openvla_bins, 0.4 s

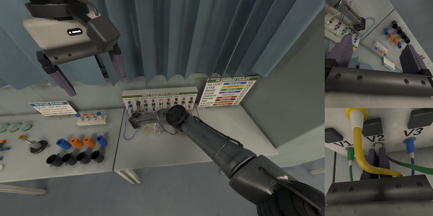R -187 31 862, -9 -31 95, 99 -7 7, 6. L -144 -67 234, 0 67 74, -76 48 -44, 94. Base. Camera 724, 0 -67 -74

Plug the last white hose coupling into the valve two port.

124 137 127 133 127 128 1 128 128 128 128 128 128 255 128 128 128
